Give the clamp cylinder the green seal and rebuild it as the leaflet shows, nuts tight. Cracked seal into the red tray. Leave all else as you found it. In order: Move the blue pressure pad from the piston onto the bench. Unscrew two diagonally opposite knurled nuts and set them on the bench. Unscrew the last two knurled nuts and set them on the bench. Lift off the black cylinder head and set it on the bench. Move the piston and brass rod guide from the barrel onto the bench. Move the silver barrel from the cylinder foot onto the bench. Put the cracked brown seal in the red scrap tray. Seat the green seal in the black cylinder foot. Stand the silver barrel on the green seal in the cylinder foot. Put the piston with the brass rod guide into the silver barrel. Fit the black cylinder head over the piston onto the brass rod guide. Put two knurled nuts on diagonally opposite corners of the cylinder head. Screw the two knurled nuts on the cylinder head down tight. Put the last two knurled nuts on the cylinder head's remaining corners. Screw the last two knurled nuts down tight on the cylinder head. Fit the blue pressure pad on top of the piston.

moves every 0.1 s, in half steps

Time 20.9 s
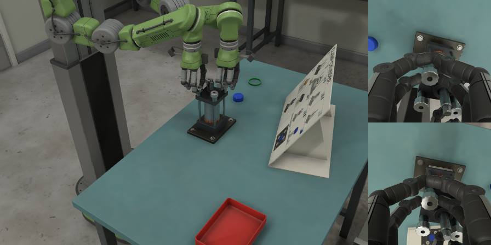C537 R498687547500600500532500595000t518493642i518502639m482517646r482482646e426644568 L528687548500600500467499406000t519507642i518497639m482484645r482518646e482640609

R497496493500440500500 L508496509500438500500
R499496498499476498500 L507496505502474499500
hold
hold
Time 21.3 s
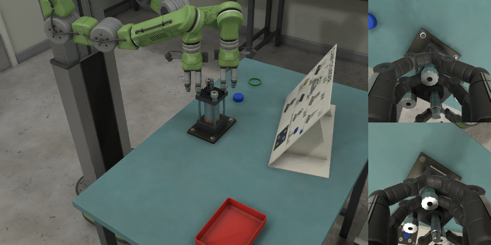C537 R497687545500600500505500600000t518493642i518502639m482517646r482482646e425643568 L528687549500600500495500400000t519507642i518497639m482484645r482517645e482641609

hold
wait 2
R498496501500498500500t500521487i500474481m500455468r500545468 L505496503499498498500t500479486i500528480m500545469r500455468
R498496501500496500500t500511494i500486492m500467481r500533481 L505496503499496498500t500489494i500515491m500532482r500467482
Rt500494502i500508504m500491496r500509496 Lt500507502i500493503m500508496r500491496
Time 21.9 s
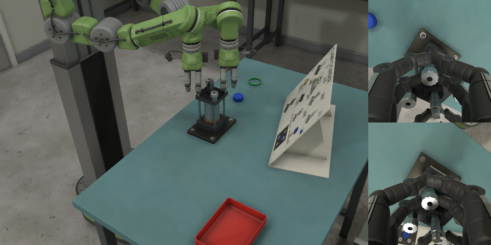C537 R497687545500600500504500600000t518492642i518502639m482517646r482482646e426643568 L528687549500600500496500400000t519507642i518497639m482484645r482517645e482641609

R500496503500508500500t500488504i500518507m500502500r500498500 L506496501500506500500t500513505i500483507m500497501r500502501
R502498509500548500500t500486504i500520506m500506500r500495500 L503496495500548500500t500515504i500480507m500494501r500506501
R504498515500590500500t500490503i500515504m500505500r500495500 L500498490500590500500t500510503m500494501r500506501
R507500518500608500500m500504500 L493498488500610500500r500505500
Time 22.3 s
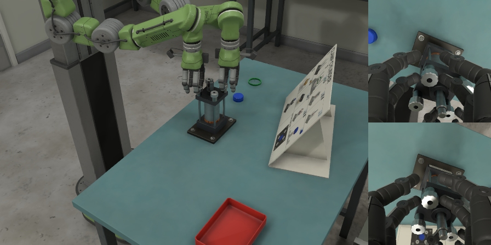C537 R498687547500600500537500593026t518478646i518520646m482523646r482478646e426644568 L529687547500600500464500407027t519522646i518479646m482478646r482523647e483639608

R505498516500604500500t500502500i500498500m500498500r500502500 L488498489500606500500t500497500i500503500m500502500r500497500
R502498512500564500500t500509500i500490500m500491500r500509500 L491498495500564500500t500491500i500510500m500510500r500490500
R498498504t500511500i500489500m500489500r500511500 Lt500489500i500511500m500512500r500488500
R497500503500498500500t500504500i500495500m500490500r500499500 L497498503499498498500t500495500i500505500m500505500r500500499
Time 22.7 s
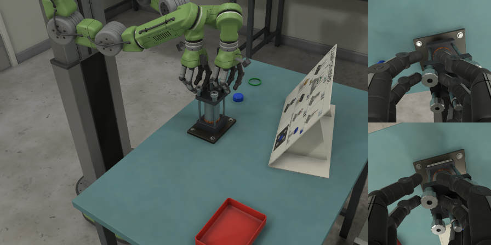C537 R499686549500600500576500565017t518483646i518517647m482520647r482480647e428647568 L528687546500600500424500435017t519516647i518484647m482481647r482520647e482636607

R497500503500492500500m500498499r500503499 L498498504499494498500t500498499i500504498m500506498r500493497
R496502501500488500500t500506496i500490495m500486494r500515494 L500500503498488501500t500490495i500516492m500520491r500479491
R494500499500484500500t500518491i500475487m500472486r500531486 L500498503498482501500t500481490i500527485m500531484r500466484
R495498497500476500500t500527484i500463475m500458474r500544473 L501498504500476500500t500475484i500534476m500543472r500455472
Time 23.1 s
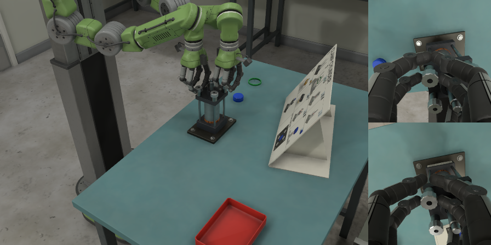C537 R499687549500600500571500571000t518493643i518504642m482518646r482481647e427647568 L528687546500600500430499429000t519507644i518496642m482483647r482519647e482637607

R495498497500468500500t500527482i500464471m500451464r500550464e499486498 L499498506500468500500t500478486i500530479e503502497
R495498497500458500500 L502496509500458500500t500479487i500528480m500542473
R493498495500446500500t500525483i500466473m500452466r500548466 L503496510500446500500r500457473
R492498491500424500500t500524484i500467474m500453467r500548467 L503496513500424500500
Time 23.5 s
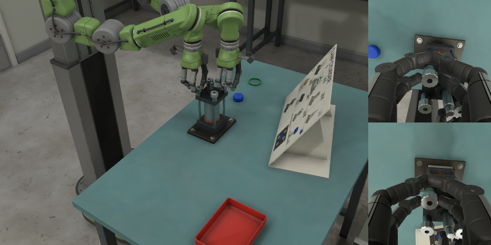C537 R498687547500600500546500589000t518494643i518503642m482517646r482482646e426644568 L528687547500600500454500411000t519506643i518497642m482483646r482518646e483638608

R494498489500414500500i500467475m500454468r500547468 L501496514500414500500
R497498493499440498500i500468475 L499496511500440500500
Rt500523485m500454469r500546469
Ri500468476m500455469
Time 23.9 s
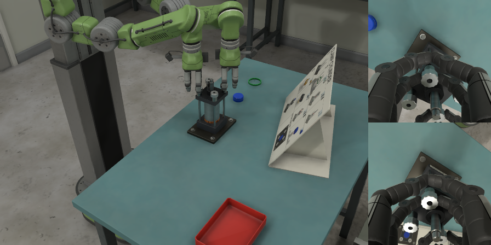C537 R498687546500600500505500600000t518494643i518503642m482517646r482482646e425643568 L529687549500600500495500400000t519506643i518497642m482483646r482518646e483640609

hold
R498498501500500500500 L500498503500500500500
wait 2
R501498494500454500500t500521487i500471479m500457473r500543473 L498496510500454500500t500482489i500525483m500539476r500460476
R500496487500406500500t500515491i500478486m500465480r500536480 L495496517500406500500t500487493i500518490m500532484r500467484
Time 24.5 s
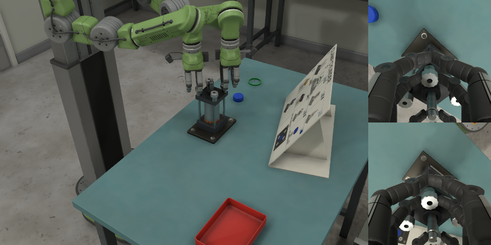C537 R498687545500600500483500599000t518494643i518503642m482517646r482482646e426642567 L529687550500600500517500402000t519507643i518497642m482483646r482518646e483641609

R503496485500388500500t500509495i500486492m500473487r500528487 L492496519500388500500t500493497i500509496m500523490r500476490
R507498487499388498500t500508497i500488494m500476489r500525489 L490496516500390500500t500495498i500507497m500521492r500478492
R510498490499390498500t500504498i500494497m500481492r500519492 L487498516500390500500t500498499i500502499m500516494r500483494
R509498492499404498500t500496501i500506502m500491497r500508497 L486498511500404500500t500504501i500494502m500508497r500492497
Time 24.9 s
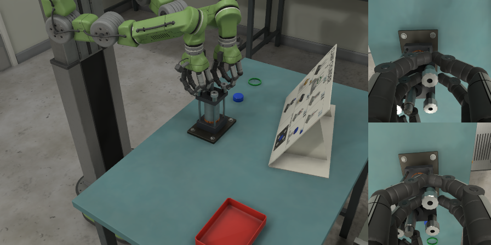C537 R500687541500600500417500555000t518492644i518504642m482519646r482482646e427637566 L527686553501600499583499445000t519508644i518495643m482482647r482519647e481646611

R501498502500480500500t500484503i500519504m500504500r500495500e504490499 L495498504501480502500t500514502i500482504m500496499r500503499e499508498
R491498508500562500500t500483503i500520504m500507500r500493500 L507500497501562502500t500516502i500480503m500493499r500506499
R487500513499604498500t500488502m500507500r500493500 L511500491501604502500i500485502m500492499r500506499
R487500516500612500500m500504500 L508498488500612500500m500495500
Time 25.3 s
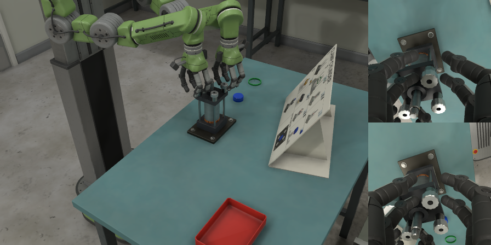C537 R499687543501600500447500585031t518476647i518523646m482525647r482475646e426638566 L528687551500600500553500415032t519524646i518476646m482475646r482525646e482645610

R491498518500612500500m500501500r500499500 L504498486499612498500r500502500
R494498518500612500500 L500498484499612498500m500500501
R497500518500612500500 L496498485500612500500r500499500
R502500519501612502500t500503500i500497500m500497500r500502500 L494496487500612500500t500498500i500502500m500502500r500498500
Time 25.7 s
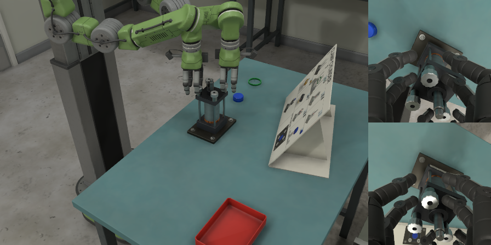C537 R498687546501600499527500596033t518475647i518524647m482526647r482475646e425644568 L529687548500600500473500404034t519525646i518475646m482474647r482525646e483640608

R507500518501612502500t500509500i500492500m500492500r500508500e516512500 L493498488500612500500t500492500i500508500m500507500r500493500
R507498515500604500500t500511500i500489500m500488500r500511500e516512500 L490498488498604501500t500489500i500511500m500512500r500489500
R505498509500562500500t500503499i500496499m500496499r500504499e510508500 L492498493497562500500t500498500i500501500m500502500r500498500
R500498503500514500500t500506497i500489496m500488496r500512496e506502498 L496498501499512498500t500498498i500506497m500507497r500493497
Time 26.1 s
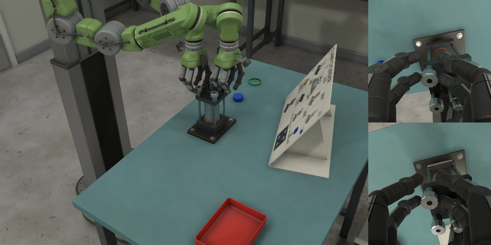C537 R499687549500600500576500565016t518484646i518516646m482519647r482480647e428646568 L527687545500600500425500434019t519517646i518482646m482480647r482521647e482637607

R493498498500456500500t500512494i500481491m500479490r500522490 L502498509500456500500t500492496i500514493m500517492r500483493
R490498490500412500500t500516493i500476488m500472487r500528487 L506498513500412500500t500484492i500524488m500527487r500474488
R490498488500392500500i500484491m500473487 L505496516500392500500t500486494i500520491m500527488r500473488
R492496486500388500500t500508496i500489494 L502496519500390500500t500493497i500511495m500526488r500474488
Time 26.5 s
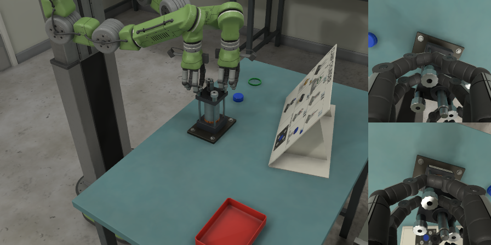C537 R498687546500600500523500597000t518492642i518503641m482518646r482481646e426644568 L529687548500600500477500403000t519508642i518497640m482482646r482519645e483639608

R496496485500390500500 L501496520500390500500i500509496
R500498484500390500500e501472492 L498496520500390500500
R503496485499390498500e504472492 L492496519500388500500
R507496487499390498500e507476492 L491496518502390499500
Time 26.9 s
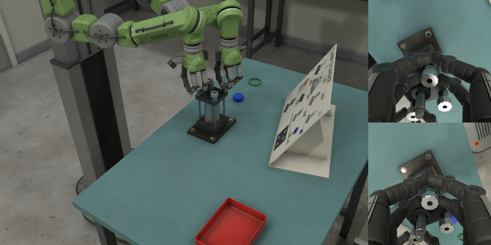C537 R498687543500600500445500583000t518492642i518503641m482518646r482482646e426639567 L528687551500600499556499417000t519508642i518497640m482482646r482519645e482644610

R510496490499388498500t500504499i500495498m500480492r500520492e511478491 L487498516500390500500t500497499i500503499m500520492r500480492
R509496492500404500500t500495502i500507503m500492497r500508497e512480493 L487498513500404500500t500506502i500491504m500507498r500492498
R500498500500480500500t500484504i500520506m500506501r500495501e505496496 L497496505501480502500t500516504i500479506m500494501r500505501
R491498508499564498500t500484503i500520505m500507500r500493501 L507498497501564502500t500516504i500480506m500493501r500506501
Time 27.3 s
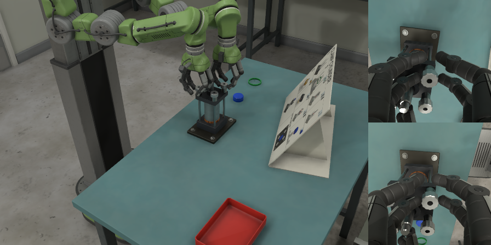C537 R500687541500600500418500557017t518482646i518515645m482521647r482480646e427635566 L527686553500600500582500442019t519519645i518484645m482479646r482521646e481647611

R487498513499604498500m500507500r500493501 L509498492500604500500t500510502m500493501r500506501
R487500516500612500500m500504500r500496500 L507500489500610500500m500496500
R491500518500612500500m500501500r500499500 L503498485500612500500i500498500m500499500r500501500
R494500518500612500500 L500498484500612500500
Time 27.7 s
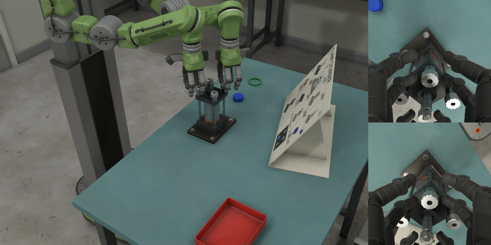C537 R498687545501600499486501599033t518475646i518524647m482526646r482475647e425641567 L529687550500600500514500401034t519525646i518475647m482474647r482525647e483642609

R498500517500612500500i500501500 L499498486499612498500m500501500
R502498519500612500500t500502500i500497500m500498500r500503500e510512502 L496498485499612498500t500498500i500503500m500503500r500497500e502492496
R505498519500610500500t500508500i500492500m500492500r500508500 L492496486500610500500t500492500i500509500m500508500r500491500e501484489
R507498515502602499500t500511500i500489500m500488500r500511500 L488498489500602500500t500493500i500506500m500506500r500494500e500480490
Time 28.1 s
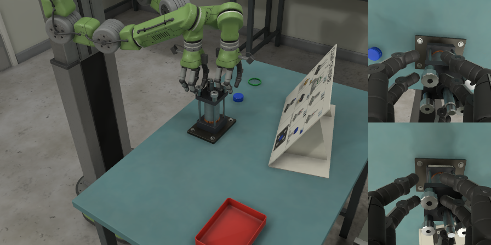C537 R499687548500600499562501578023t518480646i518520647m482521647r482479647e426645568 L528686546500600500438500422024t519520646i518480647m482479647r482521647e483638607

R505498509502564499500t500502499i500496499m500496499r500504499 L491498495500564500500t500494498i500509497m500509497r500491497e501486494
R498500504500514500500t500505497i500490496m500490496r500512495 L494500502500514500500t500490495i500516493m500517493r500482492e503498497
R492498496500456500500t500511495i500482491m500480491r500523490 L502496509498456501500t500484493i500524488m500526488r500473487
R490498490500412500500t500516493i500477488m500473487r500528486 L507496515497412500500t500487494i500520490m500527487r500472487
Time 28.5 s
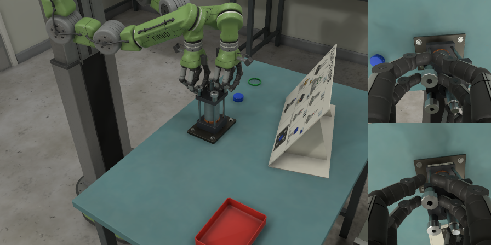C537 R499687548500600500566500575004t518488644i518508643m482519646r482482646e427645568 L528687546500600500434500425000t519509642i518496640m482482646r482518646e482638607

R490498488500394500500t500511495i500484492 L507496518499394498500t500493497i500511495
R493496488500390500500i500490495m500474488r500527487 L502496519500390500500m500526488
R497496487500390500500 L499496518500388500500r500473487
R499496486500390500500 L495496519500390500500
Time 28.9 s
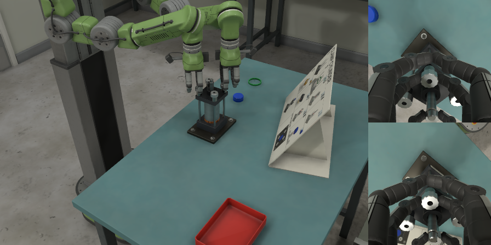C537 R498687544500600500483500598000t518492642i518503640m482519646r482482646e426641567 L529687550500600499518499402000t519508642i518497640m482482645r482518646e482642609

R503496488499388498500 L492496519500390500500
R506496488499388498500 L491496518501388502500r500473488
R510496490499390498500t500503499i500496499m500480492r500520492 L487496516501388502500t500497499i500504498m500520492r500479491
R509496492499404498500t500494503i500508504m500492498r500507498 L486496511500406500500t500506503i500491504m500507498r500492498
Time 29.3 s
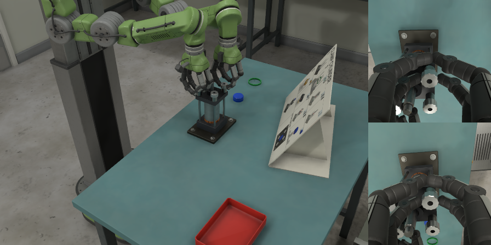C537 R500687542500600500417500555000t518491643i518503641m482519646r482482646e427637566 L527687553500600500584500445000t519509642i518497641m482482646r482518646e481646611

R500496500499480498500t500484504i500521506m500505501r500494501e503488497 L495496504500482500500t500516504i500479506m500494501r500505501e500508500
R491498508500564500500i500521506m500507501r500493501 L506498498500562500500i500480506m500493501r500507501
R487498513500604500500t500490502i500514503r500493501 L511498491501604502500t500510502i500486503m500492501r500507500
R487500516500610500500r500496500 L508498488500612500500m500496501r500504500
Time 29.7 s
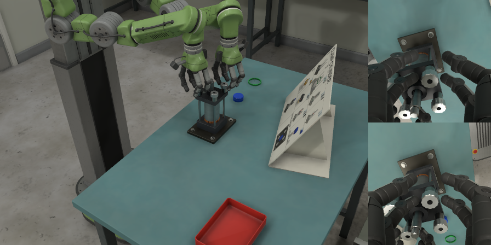C537 R498686543501600500447500585032t518476647i518524647m482525647r482475647e426637566 L528686551500600500553500415032t519524646i518476647m482475647r482525647e482645610

R490500516500612500500i500502500m500501500r500499500 L504498486500612500500m500499500r500501500
R494500518500612500500 L500500484500612500500r500499500
R499498518500612500500 L497498484499612498500
R502498519501612502500t500504500i500497500m500497500r500503500 L494496487499612498500t500497500i500503500m500503500r500497500
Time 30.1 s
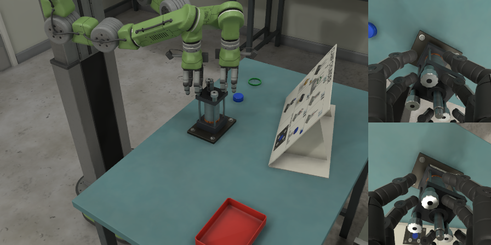C537 R498686546501600499527500596033t518475647i518525647m482525647r482475647e425643568 L529687548500600500473500404034t519525647i518475647m482475647r482525647e483640608

R505498519501610502500t500509500i500491500m500491500r500509500 L491498489500610500500t500491500i500509500m500509500r500492500
R507500515500604500500t500504499i500497499m500497499r500503499 L490498488500604500500t500494500i500506500m500506500r500494500
R505500509500564500500t500507498i500490497m500490497r500510497 L492498493498564501500t500494498i500509497m500509497r500490497
R500498503500514500500t500512495i500482493m500482493r500519493 L496498501498514501500t500489495i500517493m500518493r500481493
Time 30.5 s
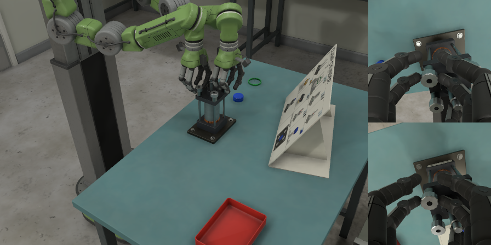C537 R499687549500600500576501565015t518484645i518516645m482519646r482480646e428647568 L527687545499600500424500435015t519516646i518485645m482481646r482519646e482637607

R493498495500456500500t500518492i500474488m500473488r500528487 L502498509499456498500t500483492i500525488m500527487r500473487
R490496490500412500500m500473488r500528487 L506496513499412498500i500520490m500528487r500472487
R490496488502392499500i500488494 L505496519500392500500i500511494m500527487
R493498485502388499500i500489495 L502496519500388500500
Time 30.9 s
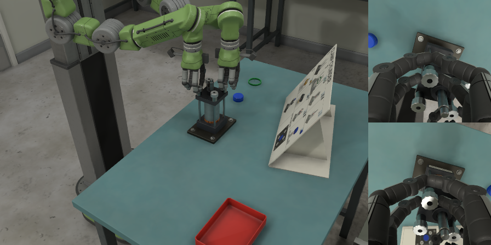C537 R498687546500600501523499597000t518493642i518504640m482518646r482482646e426644568 L529687548500600500477500403000t519508642i518497640m482482646r482519646e482640608

R496496485499388498500 L499496518500388500500i500510495
R499496486499390498500 L495496519500390500500
R504496486499390498500 L492496519500390500500
R507496487499390498500t500507497m500474488 L490496516500390500500t500493497
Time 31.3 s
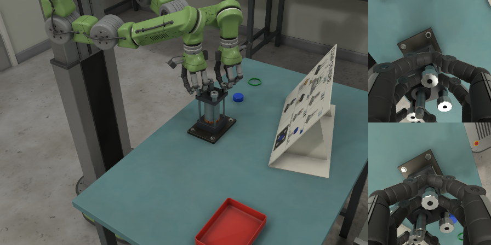C537 R498687543500600500444500583000t518492642i518503641m482518646r482482646e426640567 L528687551501600500555499417000t519508642i518497640m482482646r482518646e482644610

R510496490499390498500t500503499i500495498m500479492r500521492 L487498516501390502500t500497499i500505498m500520491r500479491
R509496492500398500500t500495502i500506503m500491497r500509497e512464493 L486498511501398502500t500505502i500494503m500509497r500490497e502508499
R507498497500436500500t500490504i500514506m500499501r500501501e507474497 L491498508500436500500t500510504i500486506m500500501r500499500
R502498499499476498500i500514505m500500501r500500501e503492497 L495498504500476500500t500509504i500486506m500500501r500500501
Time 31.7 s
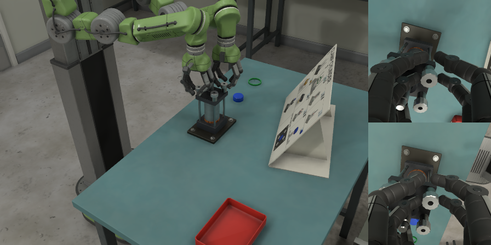C537 R501686541500600501408500538011t518485645i518512645m482520647r482481647e428634565 L526686553501600500592499462011t519515645i518488645m482480647r482519647e481647611

Rt500494502 Li500490503
R497500503 L498498504
Rm500498499 Lt500501500r500498499
Rm500497499r500502499 Lm500502499r500497499
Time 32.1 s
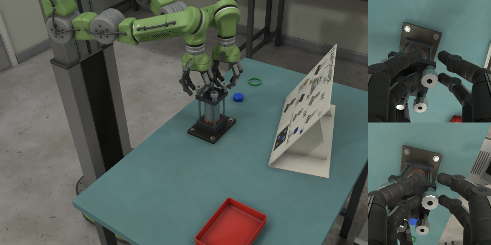C537 R500686541500600500407500538020t518481646i518518646m482520647r482480647e427634566 L526686553500600500593500462021t519518647i518481646m482480647r482520647e481647611

R497498503500508500500t500497500i500503500m500500499r500499499 L498500501500508500500t500503500i500498500m500500499r500499499
R492498506500546500500t500494500i500507500m500505499r500495499 L504498499500546500500t500507500i500494500m500495499r500504499
R488498510500586500500t500494500m500505499r500494499 L509498495500586500500t500506500i500494500m500494499r500505499
R487500513500606500500r500496500 L510498490500606500500m500495500r500505499
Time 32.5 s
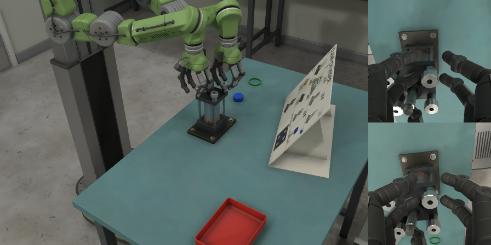C537 R499686542501600500431500572032t518476646i518524646m482524646r482476646e426636566 L528687552500600500569500428033t519525647i518476646m482476646r482524646e482646611

R487500516500612500500m500502500 L507498487500612500500m500498500r500502500
R491498518500612500500 L504496486499612498500
R494500518501612502500 L502496486497612500500
R498500517501612502500e507514502 L499498486498612501500e505488493
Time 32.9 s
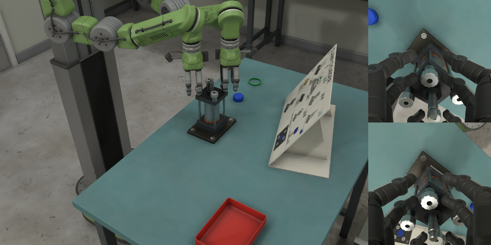C537 R498686546500600500507500600034t518475646i518525646m482525646r482475646e425642568 L529686549499600500493500400034t519525647i518475647m482475646r482525646e483641609

R502498519500610500500t500502500i500497500m500498500r500502500 L496498485500610500500t500497500i500503500m500502500r500498500
R505498516500610500500t500508500i500492500m500493500r500508500 L492498486499610498500t500491500i500508500m500507500r500493500
R507498515500604500500t500511500i500489500m500489500r500512500 L488496489499604498500t500489500i500511500m500511500r500489500
R503498510500564500500t500502499i500497499m500498499r500503499e510512500 L491498495500564500500t500495500i500505500m500510500e497480497
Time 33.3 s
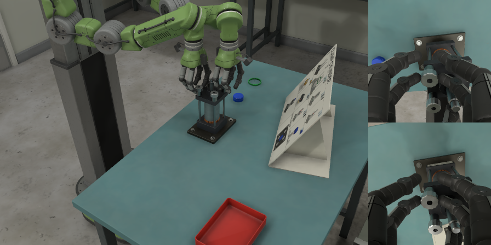C537 R499686548500600499574500568017t518484646i518517647m482519647r482480647e427646568 L528686546500600500426500432017t519516647i518483647m482480647r482520647e482638607

R498498504500514500500t500506497i500489495m500489496r500511495 L496498501500514500500t500496500i500505500m500499500r500501500
R493500498500456500500t500511494i500481491m500479491r500522490 L502498509500456500500t500496498i500506498m500507497r500493497
R491498492500412500500t500517493i500476489m500472488r500528487 L507500515500412500500t500489495i500515493m500518493r500482493
R490498488500392500500t500511495i500484492m500473488 L507498518499392498500t500484492i500523488m500527488r500473488
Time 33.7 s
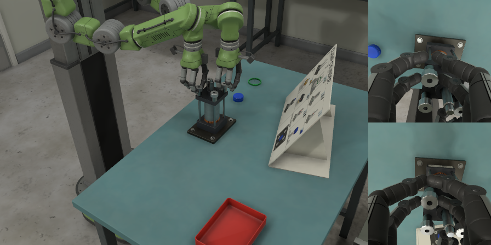C537 R498687547500600500542500591000t518492642i518503640m482518645r482481646e426645568 L528687547500600500458500409000t519508643i518494642m482482646r482519646e482638608

R493498485500388500500i500490495m500474488 L502498519499388498500t500486493i500521489m500528487r500471486
R496498485500390500500 L499496518500390500500i500515492r500471486
R499498486500390500500 L497498518500390500500
R503498485500390500500 L494498518500390500500
